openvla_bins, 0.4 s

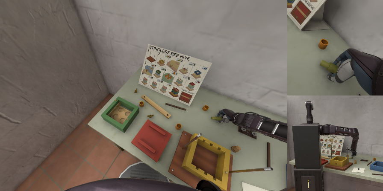R 465 142 679, -10 58 81, 26 -77 58, 18, tips 13 18 104, 13 61 105, 5 36 62, -9 34 55, -18 33 50. Base. Camera 645, 0 -60 -80

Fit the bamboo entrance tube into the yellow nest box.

129 127 128 139 96 153 58 128 128 128 128 128 128 128 128 128 128 128 128 128 128 128 128 128 128
